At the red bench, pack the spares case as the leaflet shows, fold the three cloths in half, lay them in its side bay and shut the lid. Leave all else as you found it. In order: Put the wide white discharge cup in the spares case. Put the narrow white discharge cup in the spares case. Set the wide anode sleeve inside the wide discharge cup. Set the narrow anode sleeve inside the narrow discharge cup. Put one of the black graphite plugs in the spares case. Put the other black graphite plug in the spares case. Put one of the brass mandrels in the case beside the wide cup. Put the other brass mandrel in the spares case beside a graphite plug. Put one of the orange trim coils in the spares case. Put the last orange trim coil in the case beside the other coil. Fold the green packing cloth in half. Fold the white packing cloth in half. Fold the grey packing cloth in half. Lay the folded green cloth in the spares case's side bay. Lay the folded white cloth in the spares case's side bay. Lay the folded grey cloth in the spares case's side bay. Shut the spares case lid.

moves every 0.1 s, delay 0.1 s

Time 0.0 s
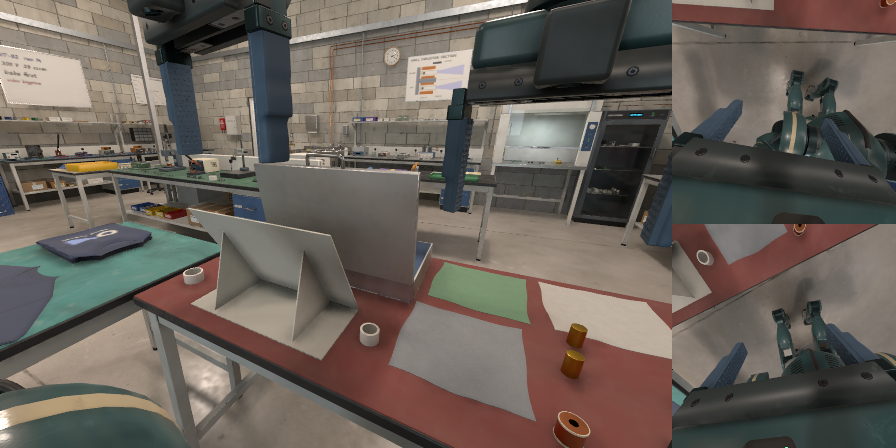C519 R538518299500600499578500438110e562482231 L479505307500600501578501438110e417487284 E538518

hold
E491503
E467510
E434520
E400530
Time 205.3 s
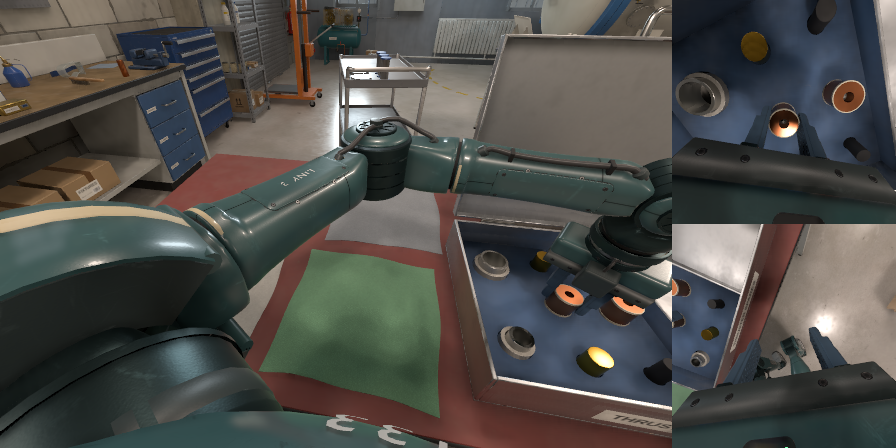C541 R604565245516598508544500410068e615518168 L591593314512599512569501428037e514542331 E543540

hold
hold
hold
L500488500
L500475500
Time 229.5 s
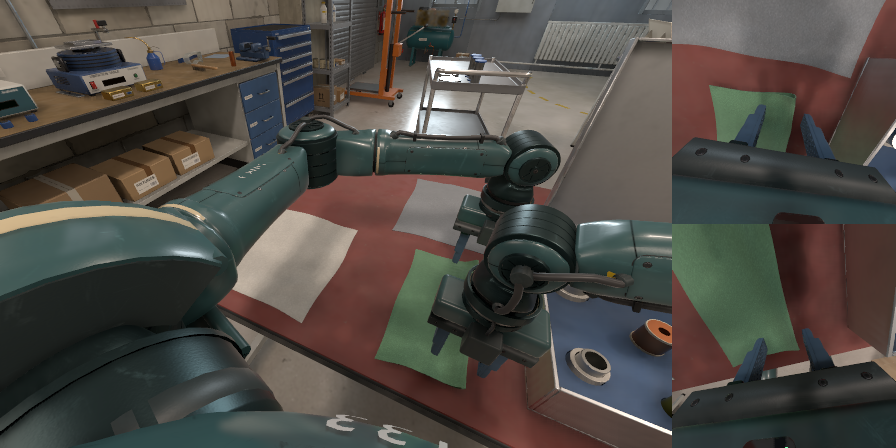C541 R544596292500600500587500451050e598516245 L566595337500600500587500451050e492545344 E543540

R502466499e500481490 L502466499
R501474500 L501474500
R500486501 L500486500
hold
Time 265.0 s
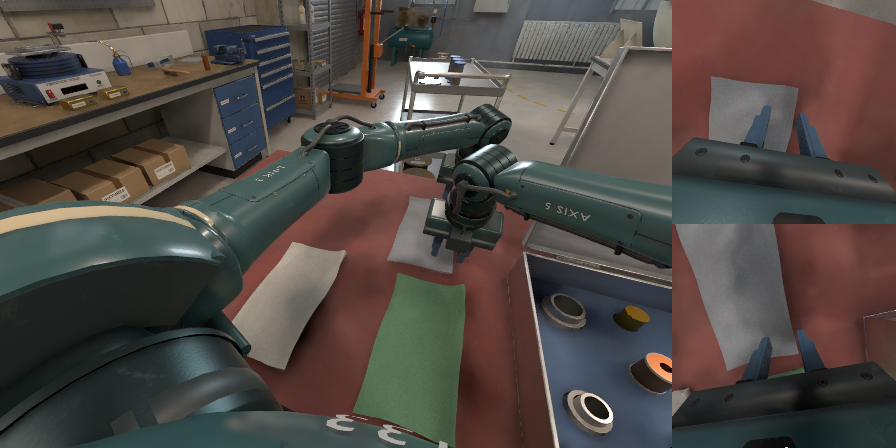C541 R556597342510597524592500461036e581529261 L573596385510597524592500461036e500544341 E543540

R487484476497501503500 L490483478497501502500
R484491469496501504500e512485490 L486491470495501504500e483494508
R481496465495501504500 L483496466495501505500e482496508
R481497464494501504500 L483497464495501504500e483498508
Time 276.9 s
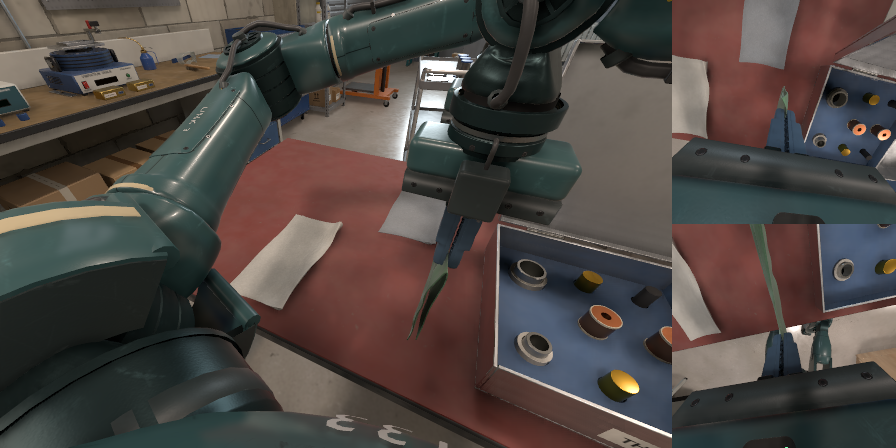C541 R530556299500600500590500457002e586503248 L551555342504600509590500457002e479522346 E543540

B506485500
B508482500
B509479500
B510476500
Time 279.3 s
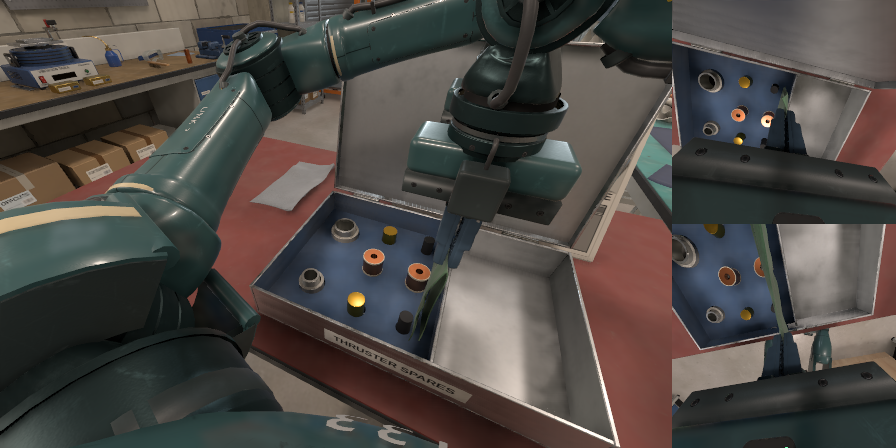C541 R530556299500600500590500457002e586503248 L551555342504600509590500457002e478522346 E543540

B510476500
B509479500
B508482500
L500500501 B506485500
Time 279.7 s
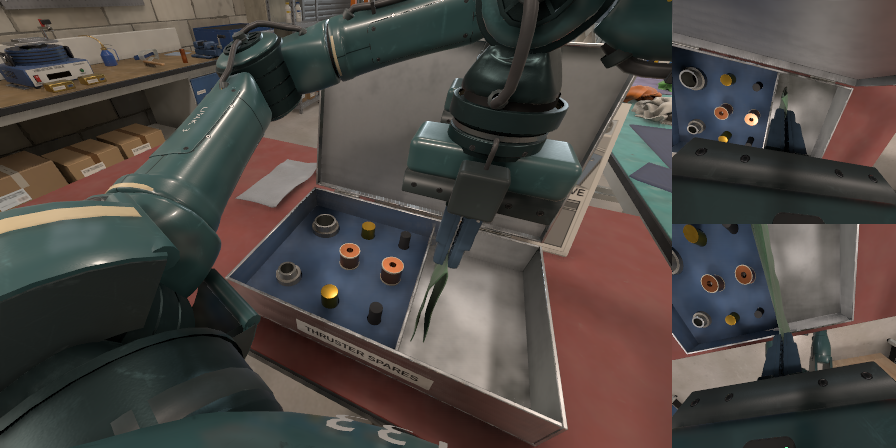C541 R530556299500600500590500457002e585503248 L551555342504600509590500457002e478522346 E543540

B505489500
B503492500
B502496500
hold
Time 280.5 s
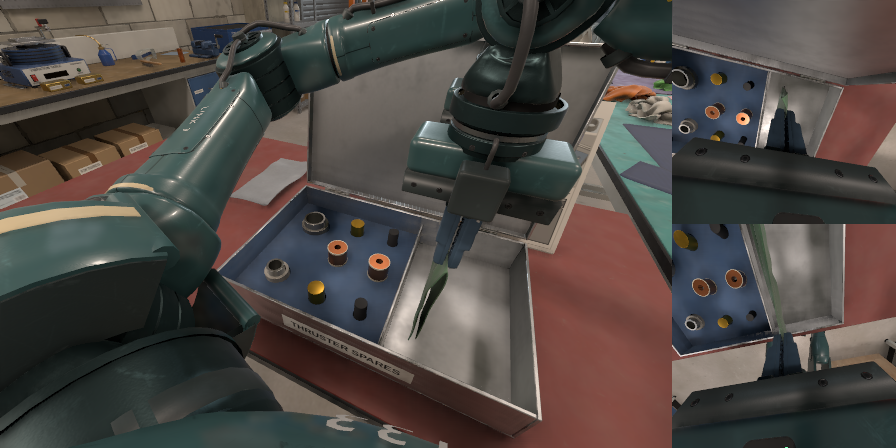C541 R530556299500600500590500457002e585503248 L551555342504600509590500457002e478522346 E543540

hold
R500500500
hold
hold
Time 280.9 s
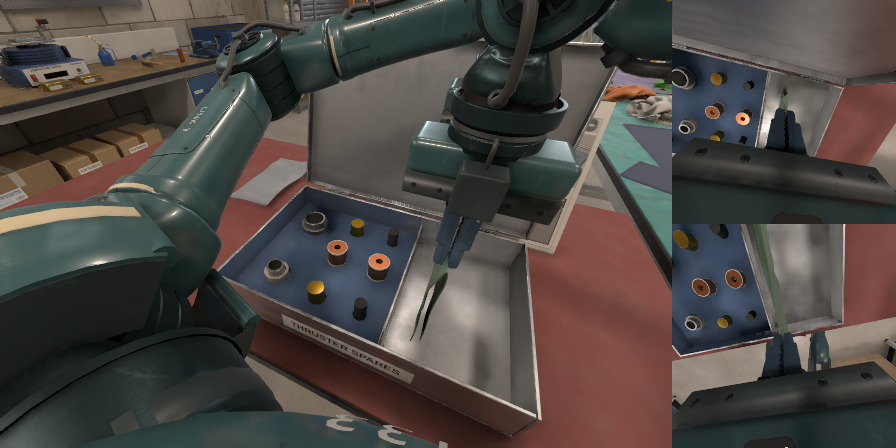C541 R530556299500600500590500457002e585503248 L551555342504600509590500457002e478522346 E543540

hold
hold
hold
hold
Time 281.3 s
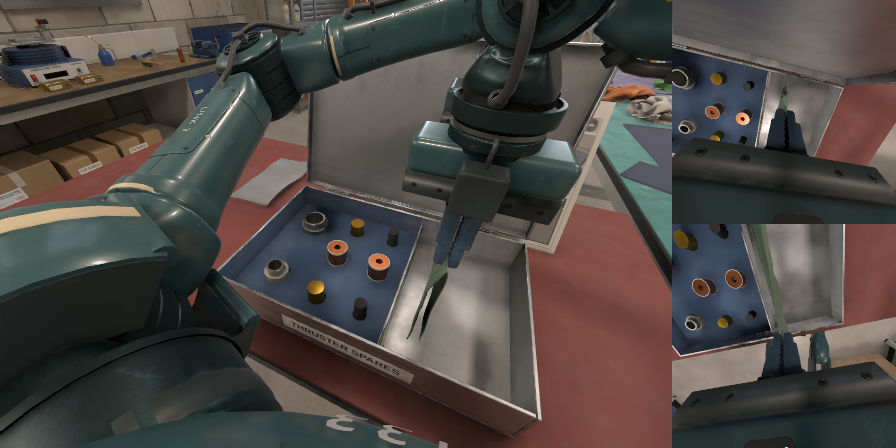C541 R530556299500600500590500457002e585503248 L551555342504600509590500457002e478522346 E543540

hold
hold
hold
hold
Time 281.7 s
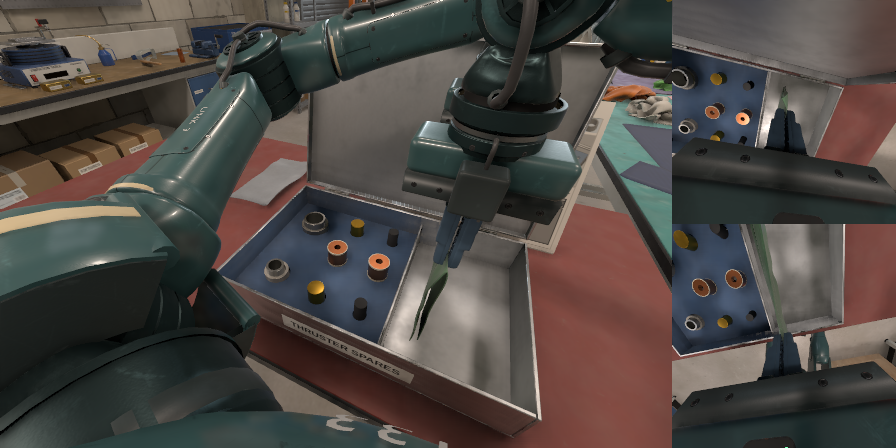C541 R530556299500600500590500457002e585503248 L551555342504600509590500457002e478522346 E543540

hold
hold
hold
hold
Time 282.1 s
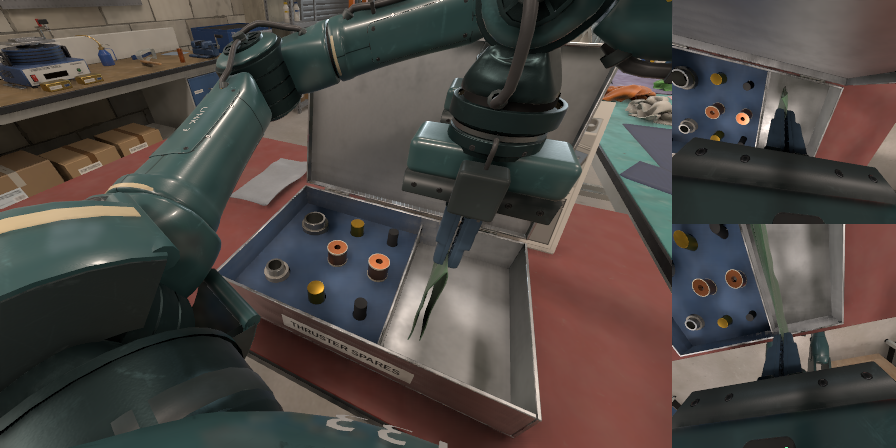C541 R530556299500600500590500457002e585503248 L551555342504600509590500457002e478522346 E543540

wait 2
R498505501 L498505501
R497511502 L496511502
R495518502 L495517503
R494520503 L494520503501500499500
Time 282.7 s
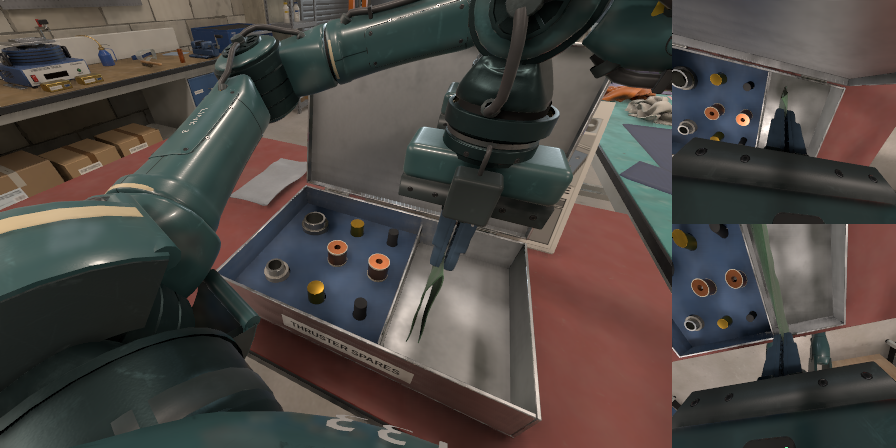C541 R529559300500600500590500457002e585505250 L550558343504599509590500457002e477524347 E543540

R493522503 L493521504
R493522503 L493522504501501500500
R494522503 L494522503
R496521503 L495521502
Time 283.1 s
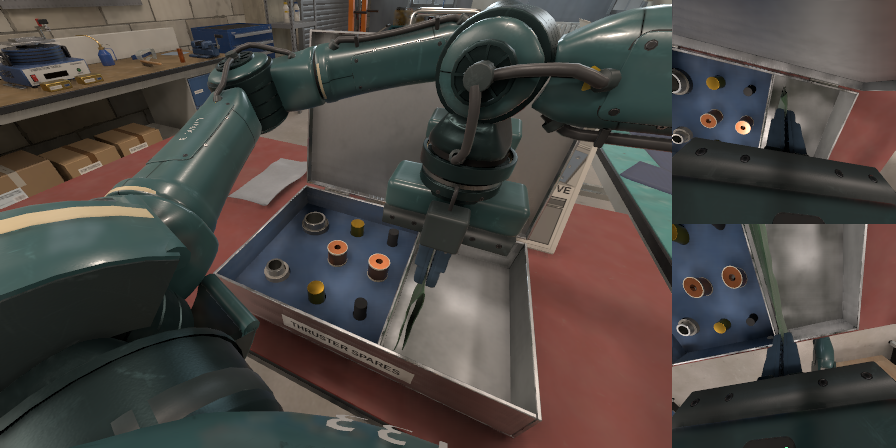C541 R527568301500600500590500457002e584509253 L548567344505599510590500457002e473529348 E543540

R497517502 L496516502500500499500
R499512500 L499512501
R503509498 L504509498
R509510496 L509510495
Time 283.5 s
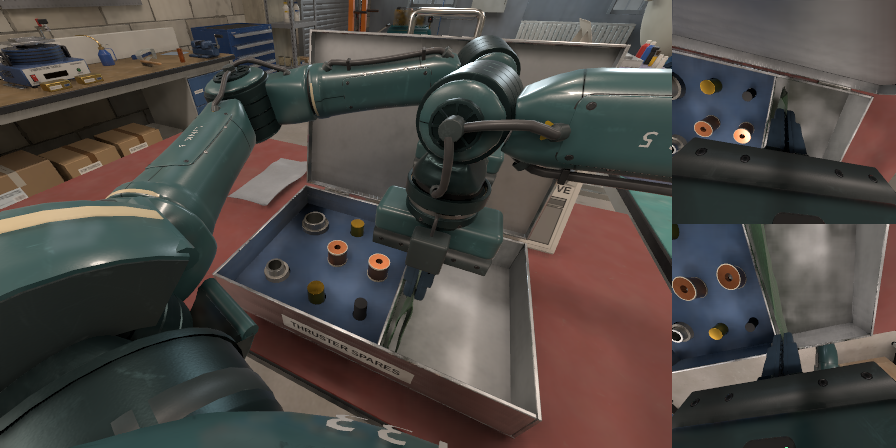C541 R526574302500600500590500457002e584512254 L546573345505599511590500456002e471532349 E543540

R515511493 L514511493
R519512491e515501490 L518513492e518501498
R522515490 L522515490
R524519489 L525519488
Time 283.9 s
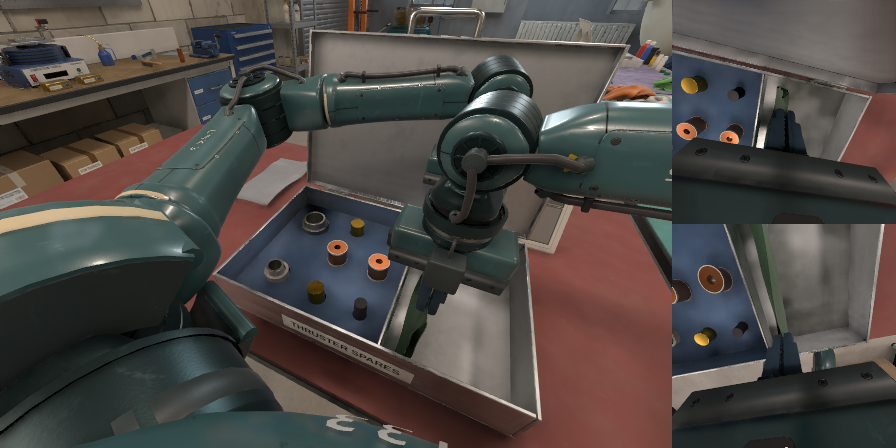C541 R532579299500600500590500457002e591513250 L553578342505599510590500457002e479533348 E543540

R526524488 L526524487
R526526487 L526526487
R525527488 L524527488
R523528490 L522528489
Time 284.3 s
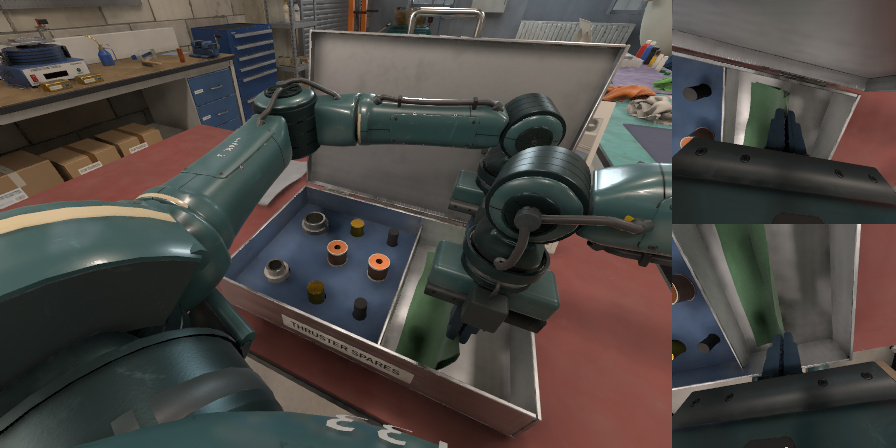C541 R543590293500600500590500457002e600518244 L564588337505599510590500457002e490538345 E543540

R518526492 L518526491
R514522493500500499500 L515522493
R510516495 L510516495
R506510497 L505510497e505501498
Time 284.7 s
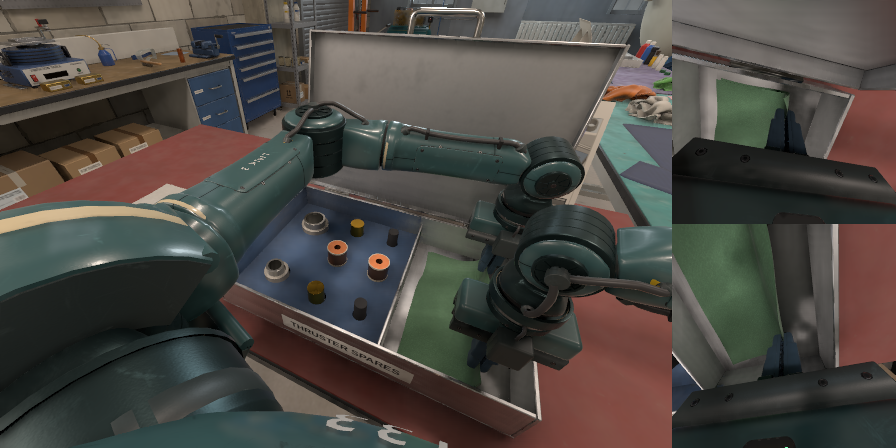C541 R550600290500600500590500457002e604523242 L571599333505599511590500457002e496543343 E543540

R503505499 L502505499
hold
hold
hold
R500500500500500500534 L500500500500500500534
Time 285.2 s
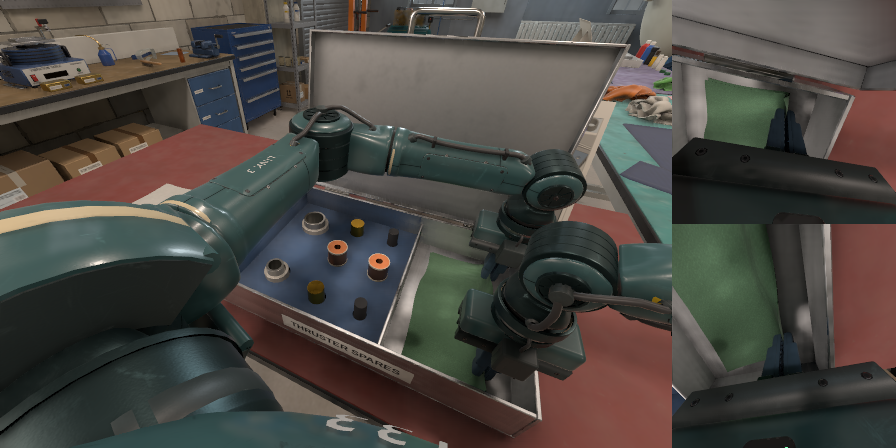C541 R551602290500600500590500457002e604524241 L572600333505599511590500457002e497542342 E543540

hold
hold
hold
hold
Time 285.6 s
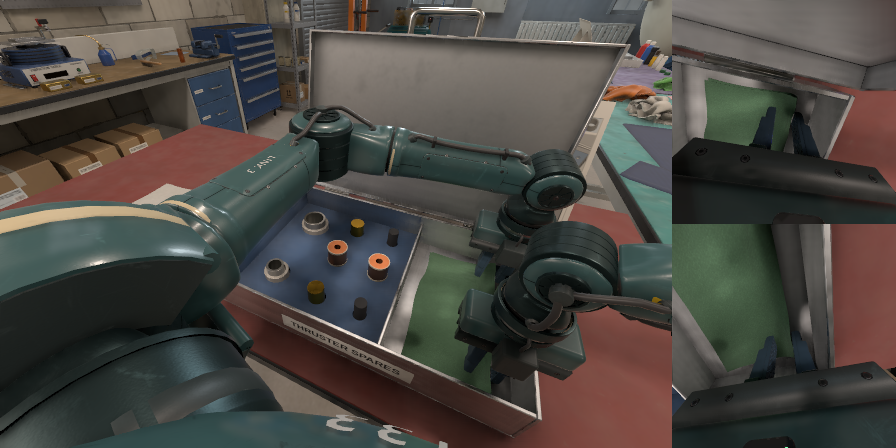C541 R551602290500600500590500457027e604524241 L572600333505599511590500457028e497542342 E543540

hold
R500496500 L500496500
R500489500 L500488500
R499481500e499487496 L499480500
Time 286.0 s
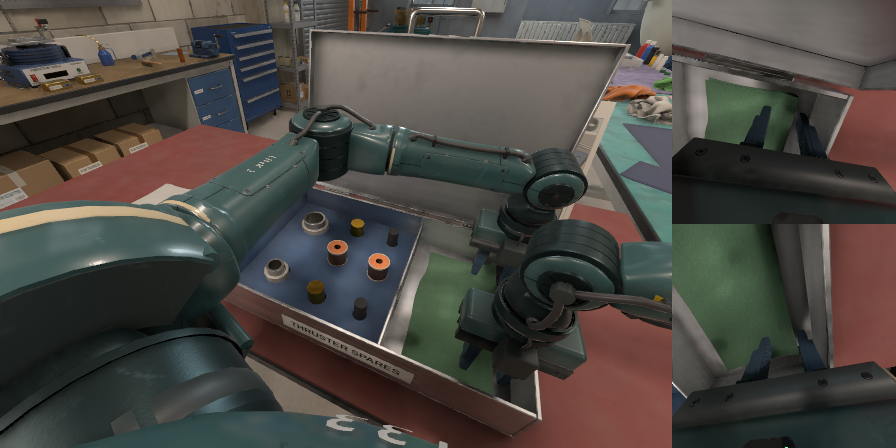C541 R551600289500600500590500457036e604523241 L572599333505599511590500457036e497542342 E543540

R498475501 L498475500
R495473502 L495473502
R490474504501500501500 L490475504501500501500
R484478507501500502500 L484478508501500502500
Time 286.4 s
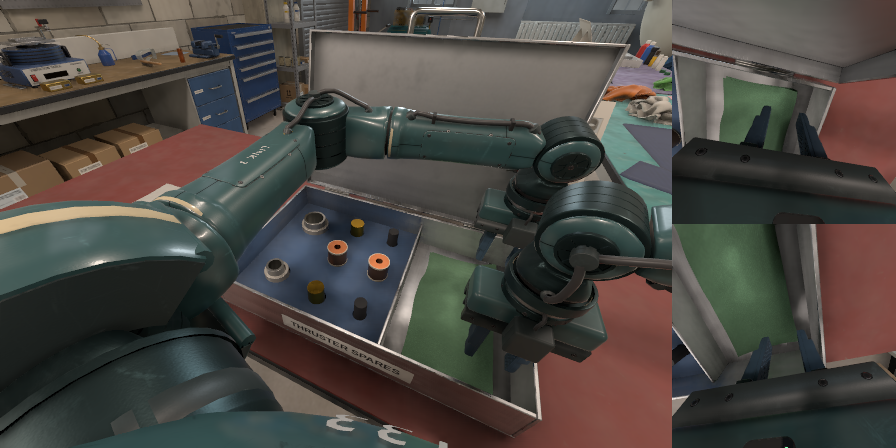C541 R549589290500600501590501457036e603517240 L570588333505599511590500457036e494536343 E543540

R479481510501500503500 L479481510501500503500
R476483511501500503500 L477482511502500503500
R475483511501500503500 L476483511502500503500
R479486509501500503500 L479485510501500503500
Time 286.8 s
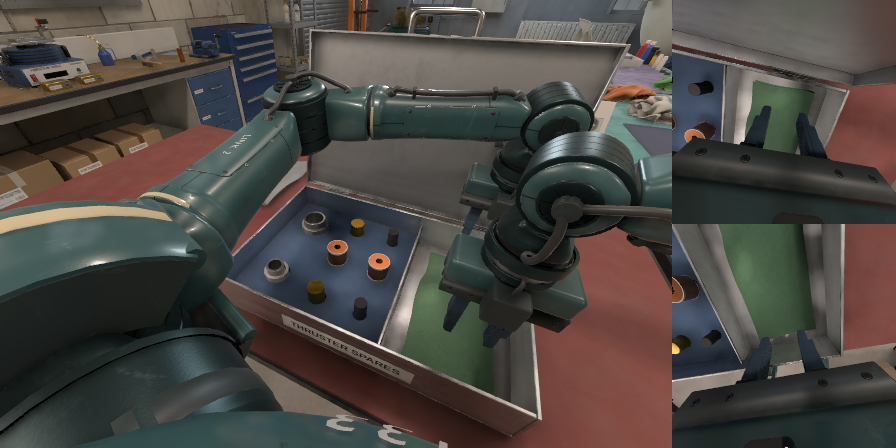C541 R539581295496600502590505457036e598515244 L560580338501599514590505457036e487533346 E543540

R485490506 L485490507
R491494504501500501500 L491494504
L496498502500500501500e498495500
hold
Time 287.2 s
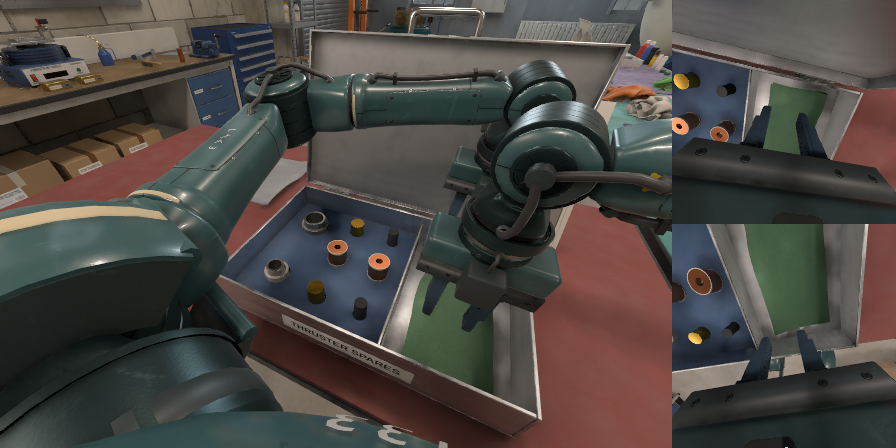C541 R535578297494600503590507457036e595514246 L556577340499599514590506456036e484531346 E543540

R500500500
hold
L500500500
B499502500
B498505500
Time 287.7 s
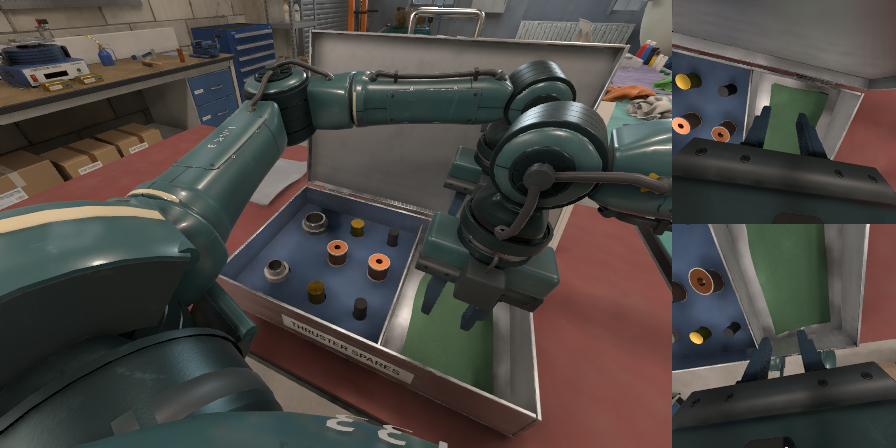C541 R535578297494600503590507457036e595514246 L556577340499599514590507457036e484530346 E543540

B497507500
B497510500
B496512500
B495514500
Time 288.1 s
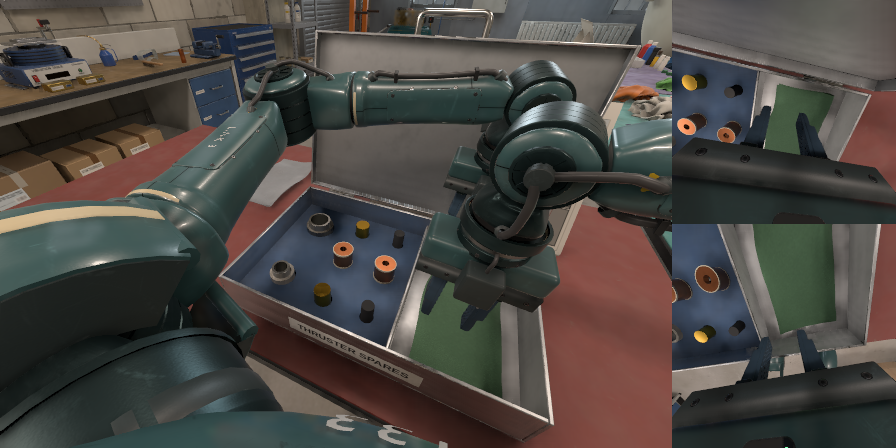C541 R535578297494600503590507457036e595514246 L556577340499599514590507457036e484530346 E543540

B493516500
B493518499
B492521499
B492522500
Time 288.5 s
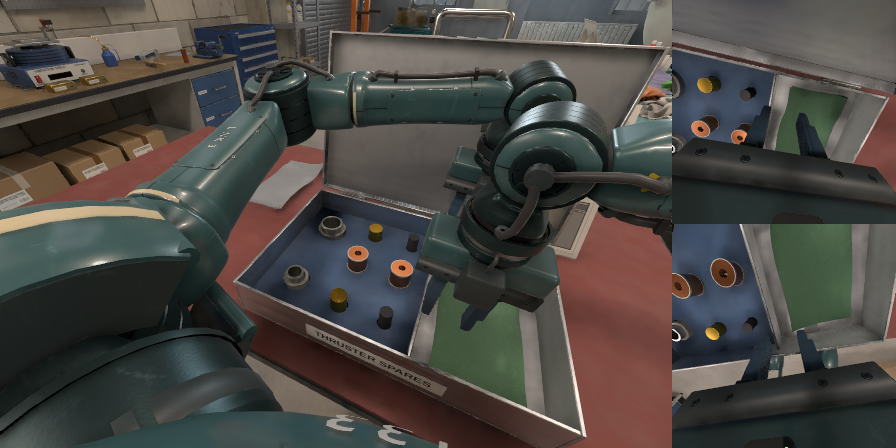C541 R535578297494600503590507457036e595514246 L556577340499599514590507457036e484530346 E543540

B490525500
B490526500
B489529500
B489530500
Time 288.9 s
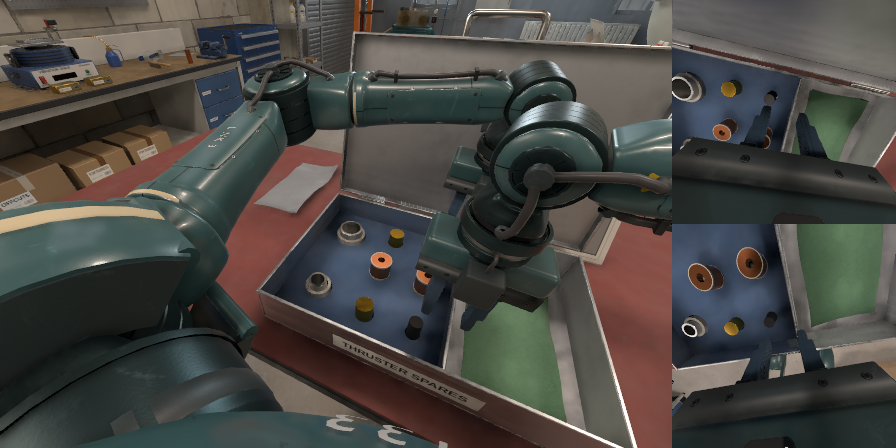C541 R535578297494600503590507457036e597514246 L556577340499599514590507457036e486530346 E543540

B488531499
B487533499
B486535500
B486536500
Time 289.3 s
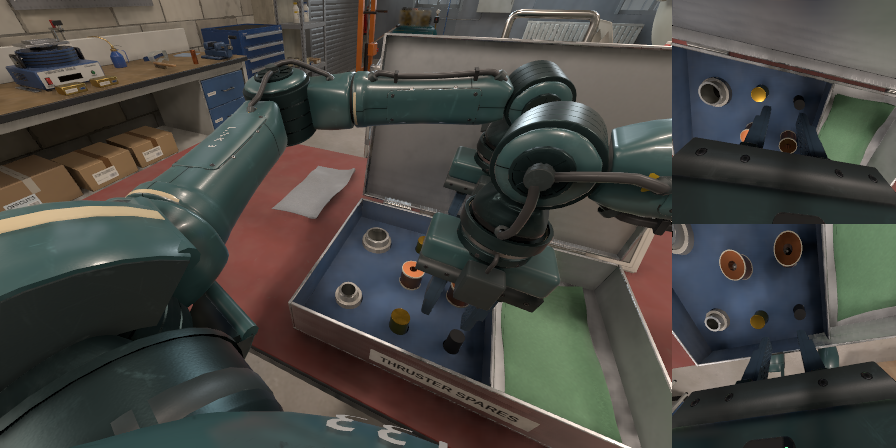C541 R535578297494600503590507457036e597514246 L556577340499599514590507457036e486530346 E543540

B486537499
B486538499
B485539500
B485539500
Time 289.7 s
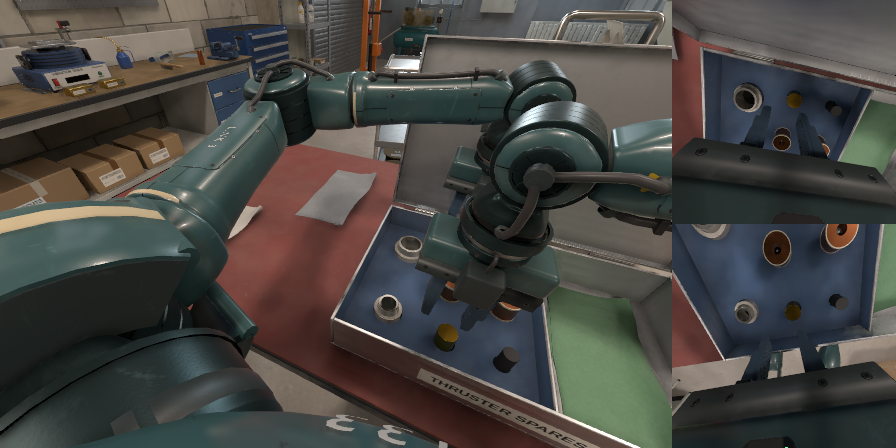C541 R535578297494600503590507457036e595514246 L556577340499599514590507457036e484530346 E543540

B485540499
B485541499
B484541500
B484541500
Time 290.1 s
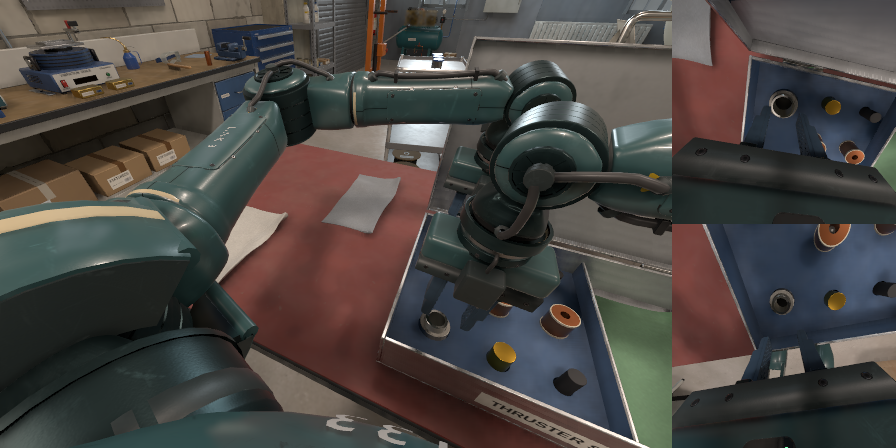C541 R535578297494600503590507457036e597514245 L556577340499599514590507457036e486530345 E543540

B484542499
B484542499
B484541500
B484541500
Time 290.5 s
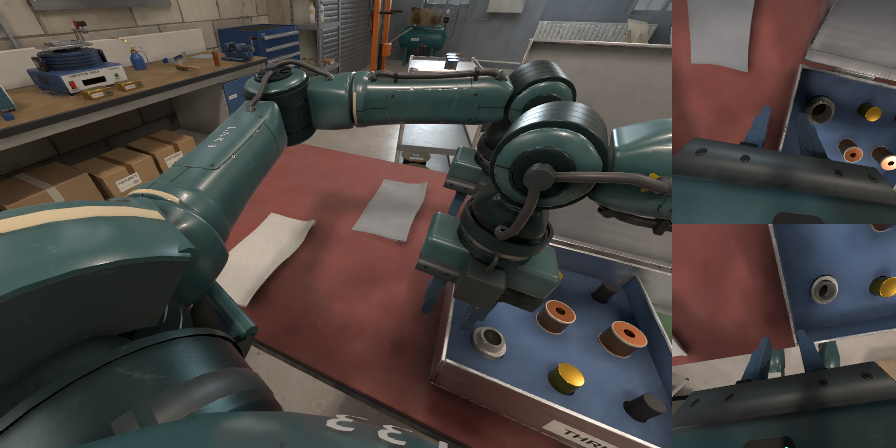C541 R535578297494600503590507457036e598514245 L556577340499599513590507457036e486530345 E543540

B484541499
B485540499
B485539500
B486538500
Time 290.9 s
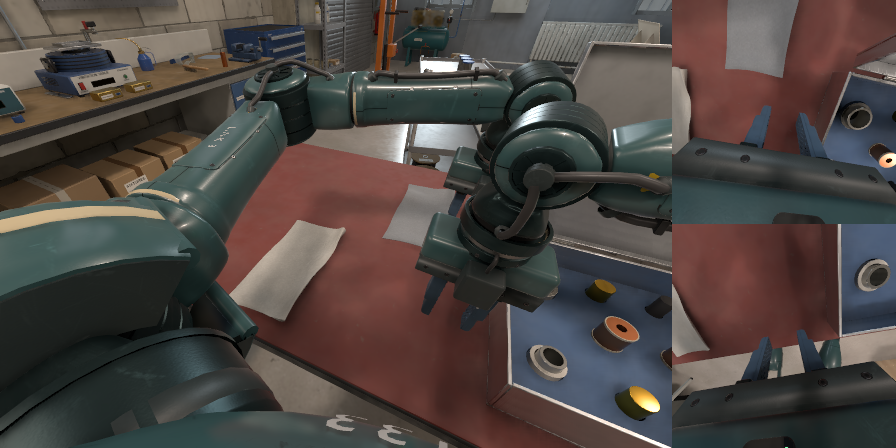C541 R535578297494600503590507457036e598514246 L556577340499599514590507457036e486530345 E543540

B486538499
B486536499
B486535500
B487533500
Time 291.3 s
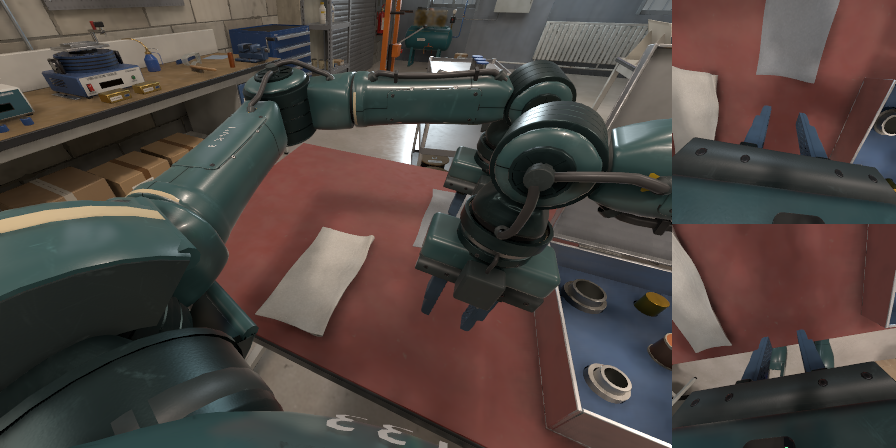C541 R535578297494600503590507457036e595514247 L556577340499599514590507457036e484530346 E543540

B488532500
B489530499
B489529499
B489527500
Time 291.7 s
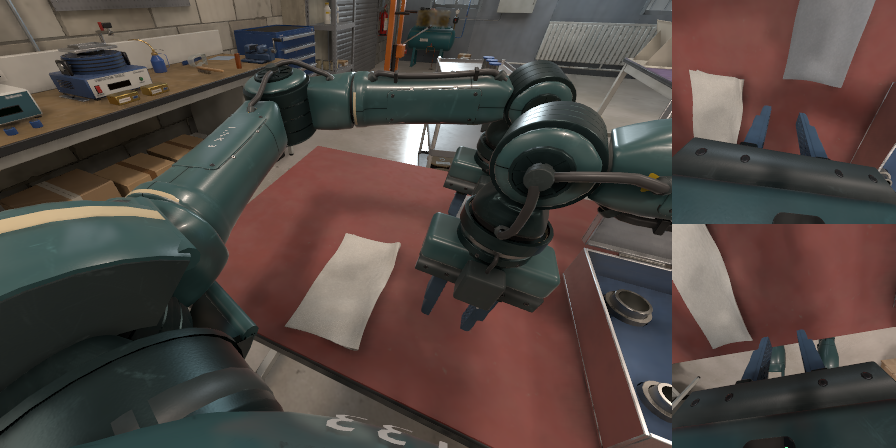C541 R535578297494600503590507457036e595514246 L556577340499599514590507457036e484530346 E543540

B490525500
B491523500
B492522500
B493519500
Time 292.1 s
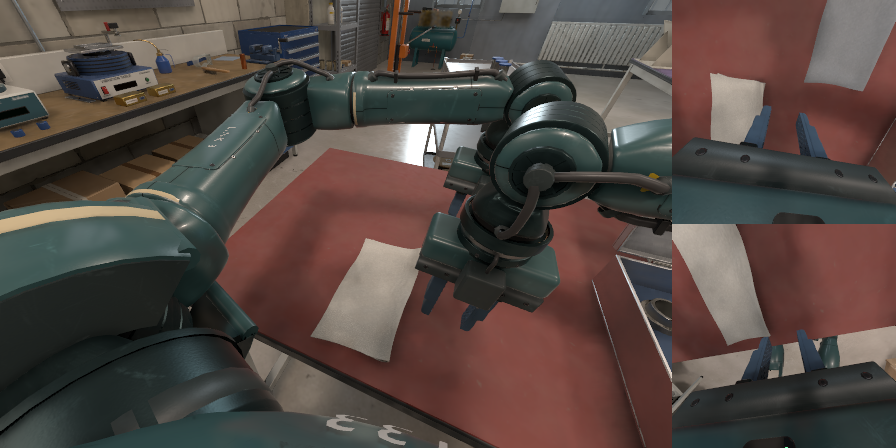C541 R535578297494600503590507457036e595514246 L556577340499599514590507457036e484530346 E543540

B494517500
B494515500
B495513499
B496510499
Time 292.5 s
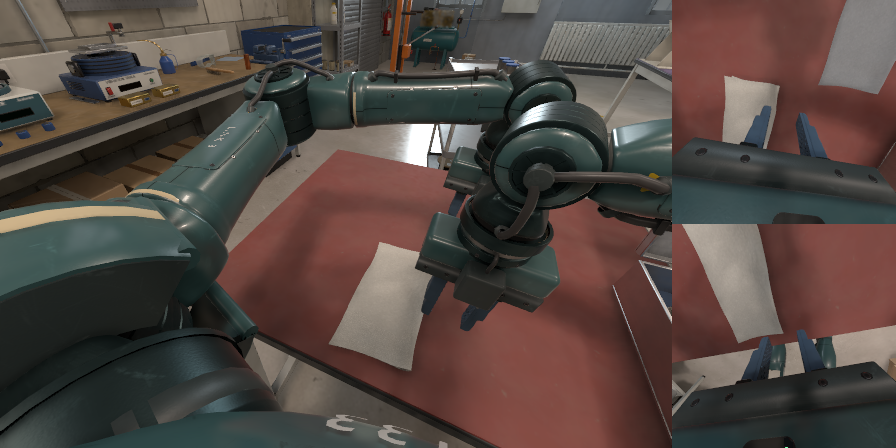C541 R535578297494600503590507457036e596514246 L556577340499599514590507457036e484530346 E543540

B497507500
B498505500
hold
hold
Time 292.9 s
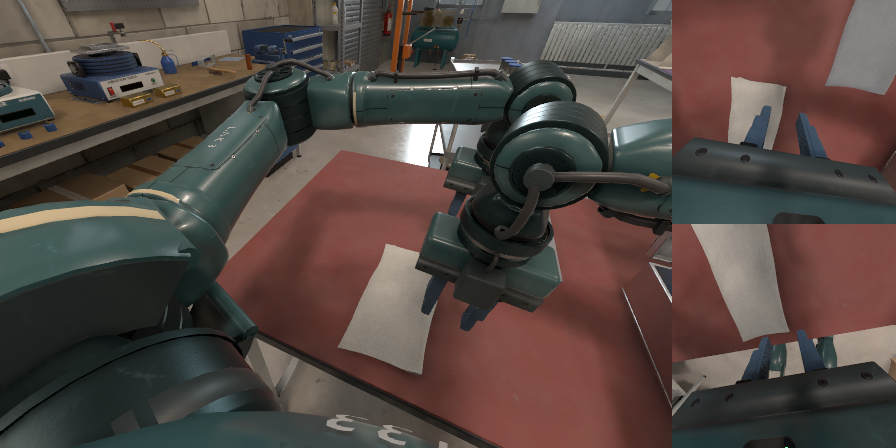C541 R535578297494600503590507457036e596514246 L556577340499599514590507457036e484530346 E543540

hold
hold
hold
R499507500 L499507500
R498516500 L498515500
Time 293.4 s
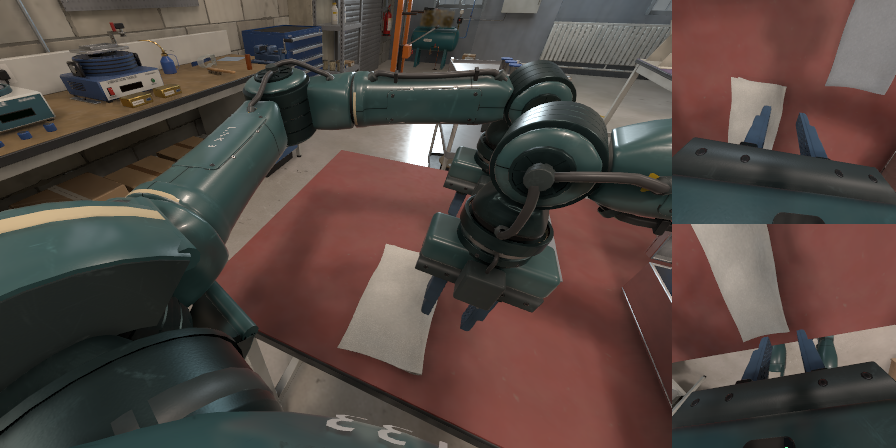C541 R535578297494600503590507457036e595514246 L556577340499599514590507457036e484530346 E543540

R497524499 L497524500500499500500
R497527499500499500500 L497528500
R497529499 L497530499
R497530500 L497529500
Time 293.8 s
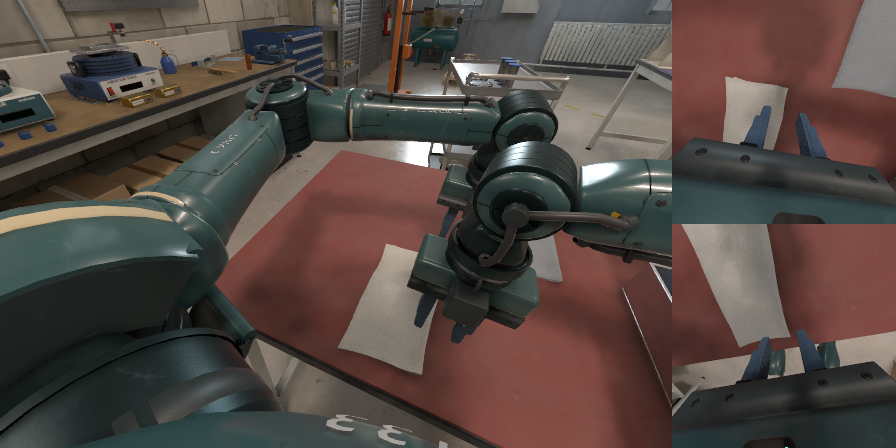C541 R534589296494600503590507458036e595520249 L555587340499599514590507457036e483536347 E543540

R498531500 L498530500
R498529500 L499529500
R499522500 L500522499e500506500
R500515500 L500515499e500502501
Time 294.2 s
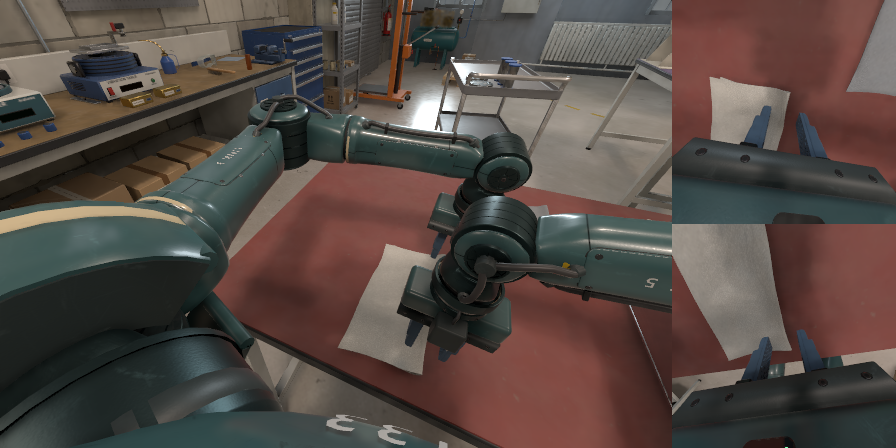C541 R533601296494600503590507458036e595526252 L554600340499599514590507457036e482541348 E543540

R500511500 L500510500e500503501
R500509500e498502502 L500509500
R500506500 L500507500500499500500
R501504500 L500505500
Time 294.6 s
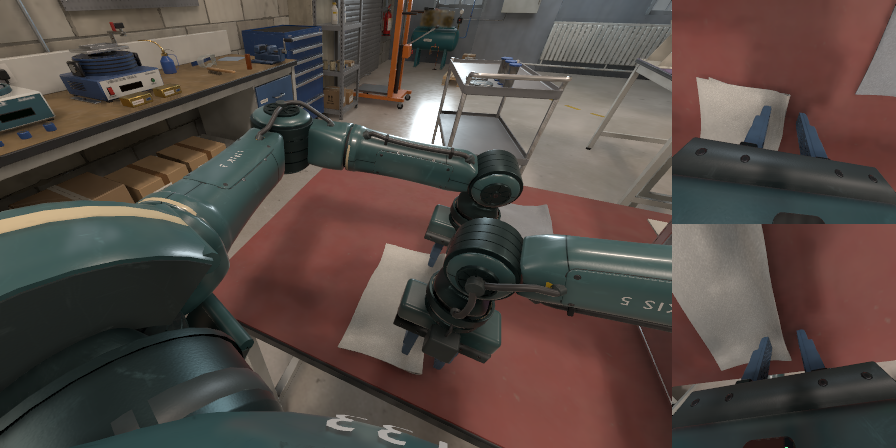C541 R533605296494600503590507458036e594527252 L554604340499599514590507458036e483542348 E543540

R501504500 L500504500
hold
hold
R499504500500500500494 L498504501500500500494
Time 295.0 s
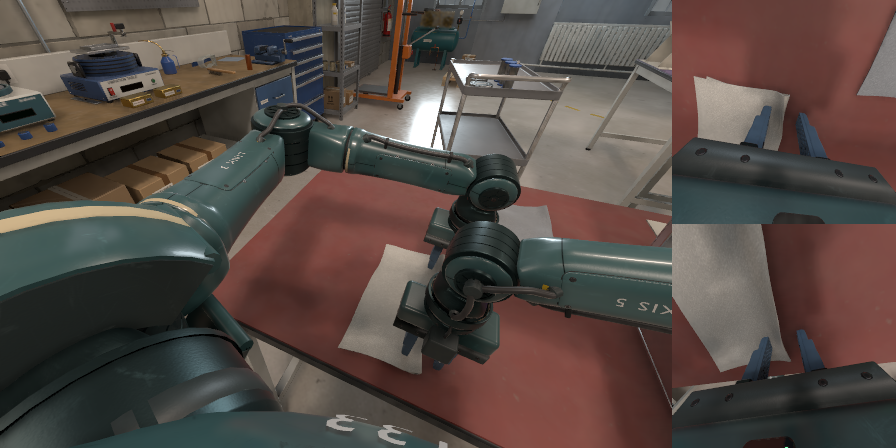C541 R533606297494600503590507458036e594527253 L554604340499599514591506458036e483543348 E543540

R498504501 L497504501
R496504502 L495504502500500501494
R494503503500500501494 L493503503
R493503503 L493503503500500502494
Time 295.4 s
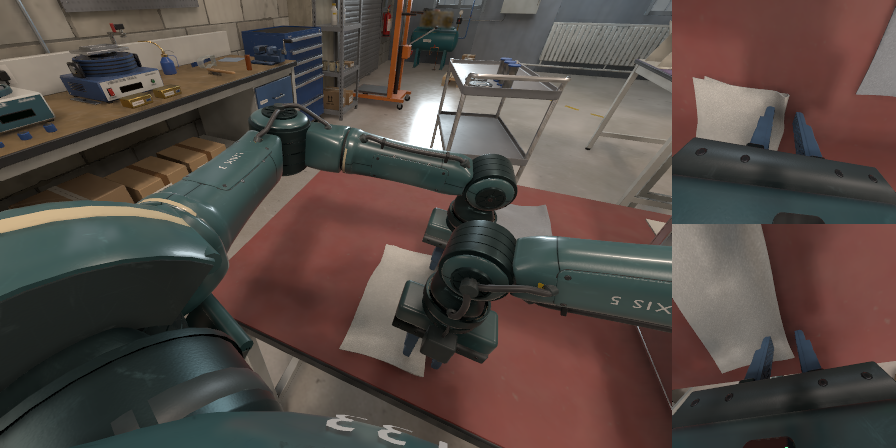C541 R532606297495600503590506458025e593527254 L553604340501599514591505458027e481543348 E543540

R495503502500500501494 L493503503
R496503501 L494503503500500502494
R497503501500500500494 L494503503
R495503502 L495503503500500501494
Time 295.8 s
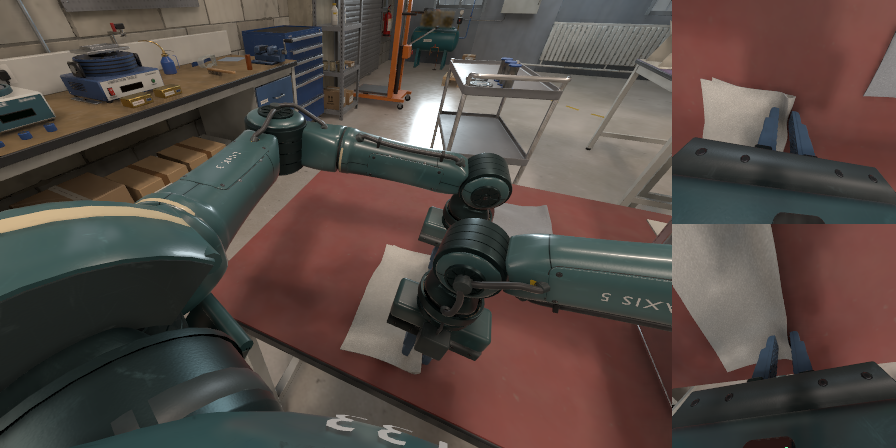C541 R531606298494600503590507458013e592527254 L552604341499599513591506458015e480543348 E543540

R496504501500499500496 L494503503
R496504501 L496503502500500500497
R497504501500500500497
L498503502500500501497
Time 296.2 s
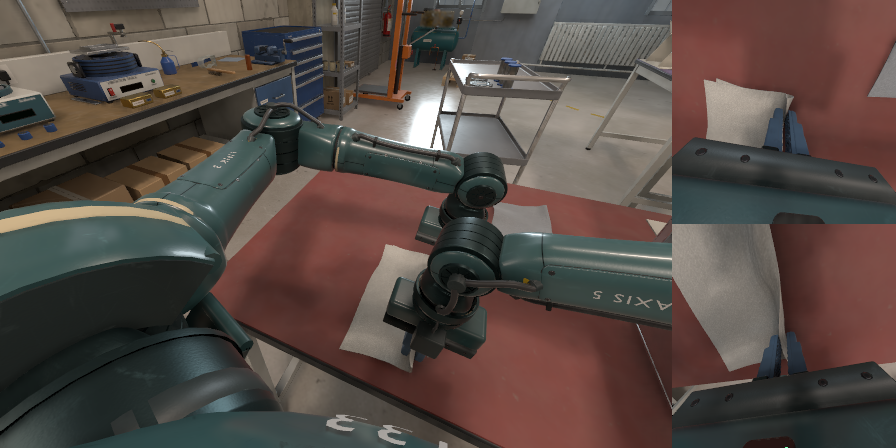C541 R530606298494600503591506458008e591527255 L551604341500599514591506458006e478543349 E543540

hold
hold
R498502500500500501497 L498502501
R499501500500500501504 L499500501
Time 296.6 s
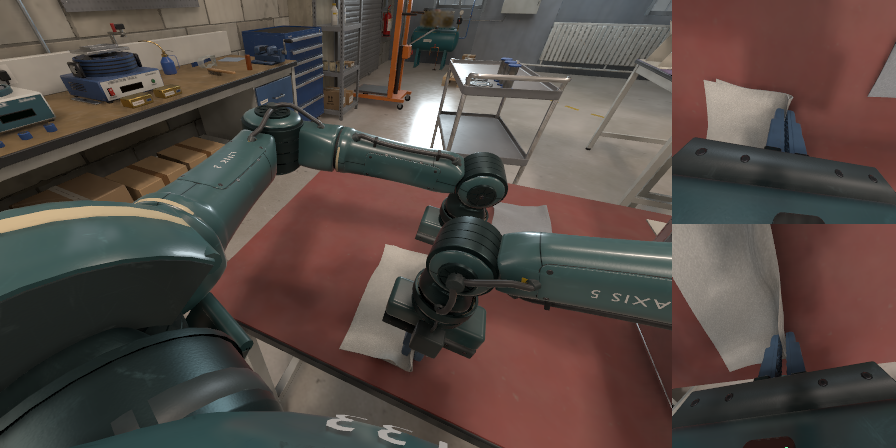C541 R530606298494600503590506458003e591527255 L551604341499599514590507458002e479543349 E543540

R499501500500500500504
hold
R499501500500500500504
hold
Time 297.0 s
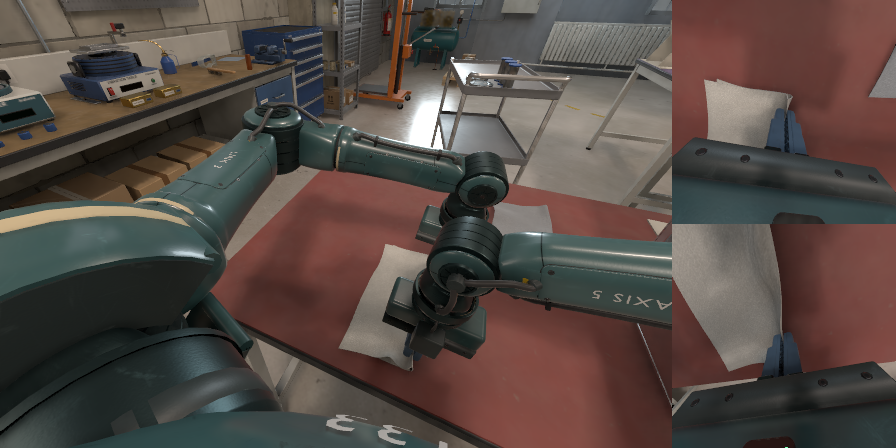C541 R530606298494600503590506458002e591527255 L551604341499599514590507458002e479543349 E543540

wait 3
R499493500 L499493501
R498485501 L498485501
R498477501 L498477501500500499500
R499473500 L499474501
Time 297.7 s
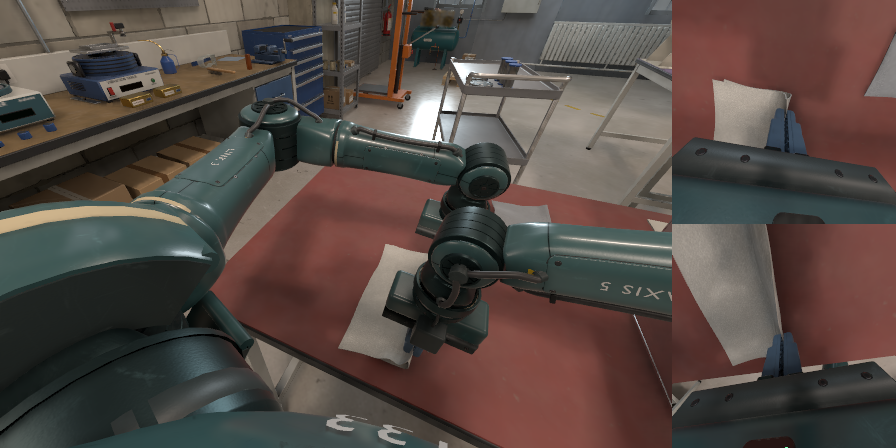C541 R529600298494600503590507458002e591525254 L550599341499599514590507458002e478540349 E543540

R499470500499500499500 L499471501499500499500
R499471500499500498500 L499471500499500498500
R499471501499500497500 L499470501499500497500
R499471500499500497500 L499471501499500498500
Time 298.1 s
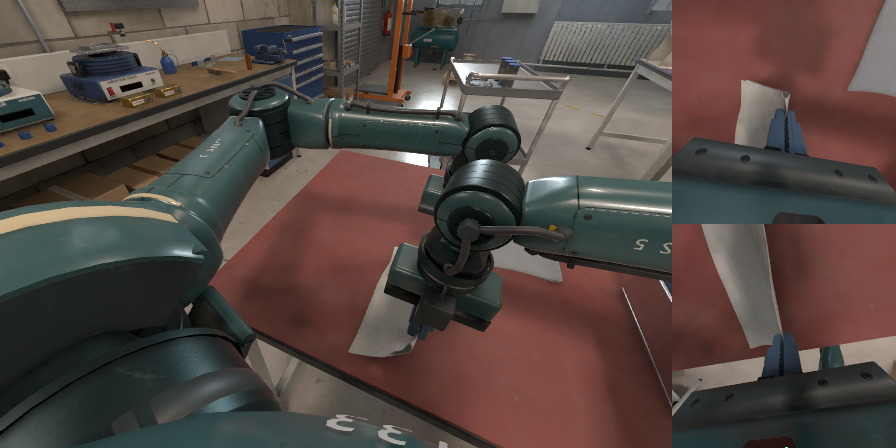C541 R529588298497600502591504458002e590518253 L549586342502599513591503458002e476536349 E543540

R499470500498500497500 L500471500499500498500
R500471500e493483497 L500472500499500498500e497486499
R500471500 L500471501
R501470499500500499500 L501470500
